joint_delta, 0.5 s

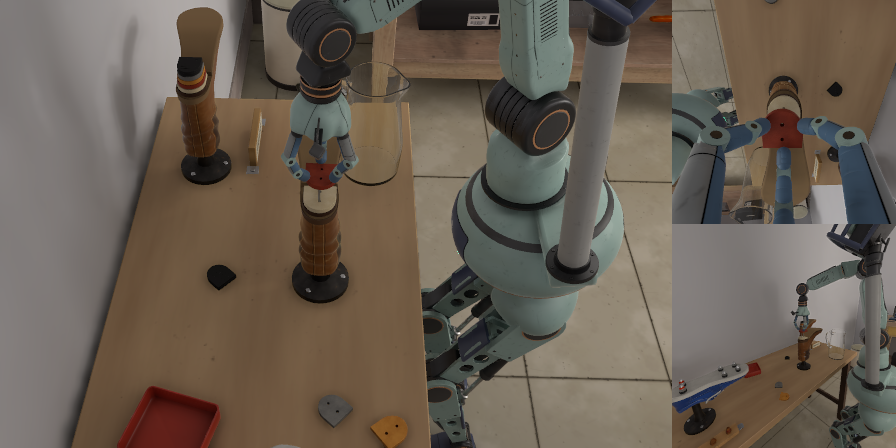R joints -30 -2 105 -4 69 63, 342 185 308, 1 0 -100, 85 -52 1, 36, tips 0 -26 146, 22 13 146, -23 13 146. Torso joints 277. Base. Camera 315 1066 1144, 0 -67 -74, -100 -1 1

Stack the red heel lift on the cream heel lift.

R504506502501494497485t500506498i493496497m507496497 B500500500
